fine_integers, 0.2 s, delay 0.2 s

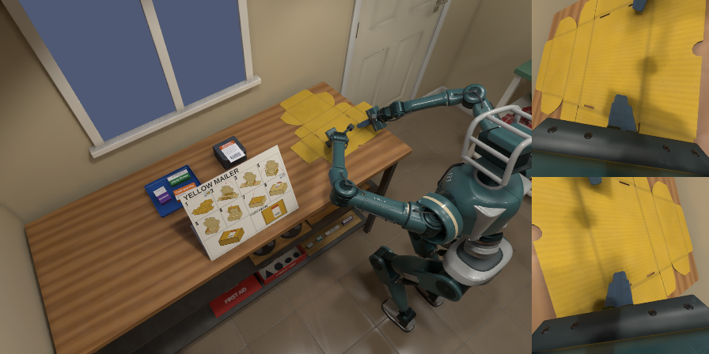R 645 -42 880, 59 38 -72, 78 -2 63, 0. L 642 136 880, 52 -41 -75, -82 0 -57, 0. Base. Camera -163 1001 2095, 53 -31 -79, -56 -83 -5
64481,-4190,88019,18103,20509,10726,0,64154,13634,88020,-18559,21246,-10449,0,0,0,0

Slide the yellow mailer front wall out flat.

56876,-5718,87614,18136,20568,10623,10,56340,11828,87420,-18723,21447,-10247,0,-15,4,0
